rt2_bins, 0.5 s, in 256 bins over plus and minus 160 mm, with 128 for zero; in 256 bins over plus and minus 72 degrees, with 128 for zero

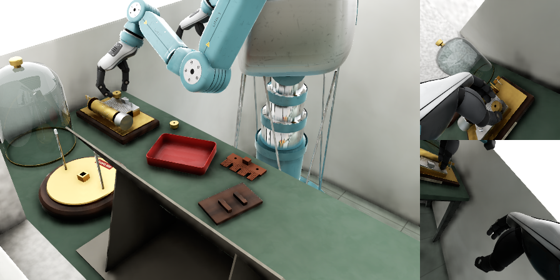R 323 -89 95, 0 0 -100, 100 0 0, 55, tips 15 12 124, 21 82 126, 4 82 125. L 470 198 80, 0 -1 -100, -65 -76 1, 31, tips 15 -23 125, 24 -70 125, 6 -70 125. Base. Camera -24 1140 617, 19 -80 -57, -98 -22 -1

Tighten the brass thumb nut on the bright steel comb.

0 128 128 128 128 128 128 108 128 128 128 128 128 128 128 128 128 127 128 120 128 128 145 171 128 128 128 128 128 128 128 128 128 128 128 128
